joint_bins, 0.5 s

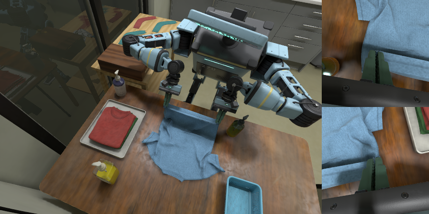R joints 127 51 -88 135 -116 87 -100, 483 -183 147, 53 4 -85, 8 -100 1, 3. L joints 128 33 -88 133 64 -98 103, 459 108 147, 53 3 -85, 8 -100 1, 3. Torso joints 311. Base. Camera 980 -9 871, -53 -22 -82, -43 90 4

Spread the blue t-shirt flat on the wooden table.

128 128 128 127 128 128 127 3 128 128 128 127 128 128 127 0 128 128 128 128
